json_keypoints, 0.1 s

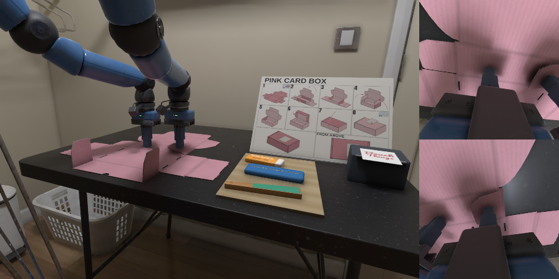R 586 -93 28, 0 0 -100, -1 -100 0, 0. L 577 38 18, 0 0 -100, -1 -100 0, 0. Base. Camera -118 -476 259, 90 35 -26, 36 -93 1
{"right": {"points": [586.3, -93.1, 147.7, 586.1, -82.6, 27.7, 586.0, -102.6, 27.6]}, "left": {"points": [577.1, 38.2, 138.2, 576.7, 28.2, 18.2, 576.8, 48.2, 18.2]}, "base": [0.0, 0.0, 0.000]}

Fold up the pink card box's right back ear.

{"right": {"points": [586.6, -108.8, 171.3, 586.5, -98.3, 51.3, 586.4, -118.3, 51.2]}, "left": {"points": [578.1, 57.3, 151.9, 577.8, 47.2, 31.9, 578.0, 67.6, 31.9]}, "base": [0.1, 0.1, 0.001]}
